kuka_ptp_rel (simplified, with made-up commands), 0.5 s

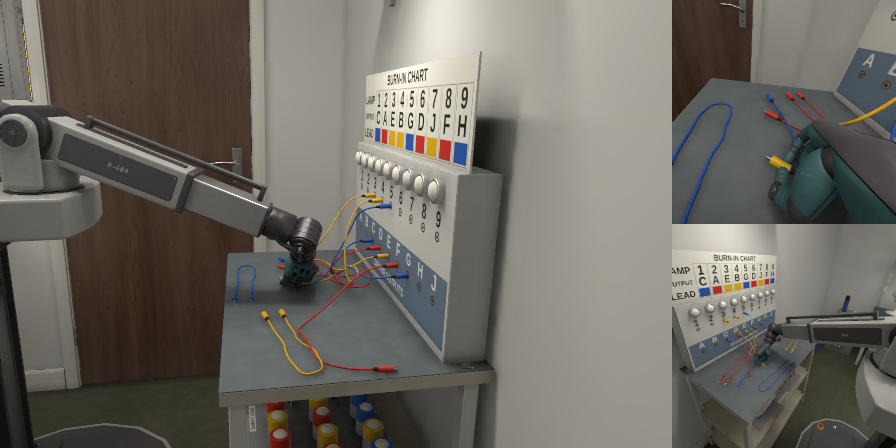R joints 14 69 159 44 -81 -73, 607 4 -5, -35 24 -90, 56 83 0, 0, tips 20 37 103, 19 58 103, 7 32 72, -8 29 65, -17 31 57. Torso joints 700. Base. Camera 398 -1246 469, 26 94 -23, 97 -26 2

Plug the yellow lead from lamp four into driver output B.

PTP_REL {A1 -0.12, A2 1.51, A3 -7.1, A4 -0.11, A5 -0.99, A6 1.11}
SET_thumb({thumb_x -1.0, thumb_y -3.9, thumb_z 2.4})
SET_index({index_x -1.5, index_y 3.8, index_z 2.1})
SET_middle({middle_x 0.1, middle_y 0.4, middle_z -1.4})
SET_ring({ring_x 0.1, ring_y -0.4, ring_z -1.1})
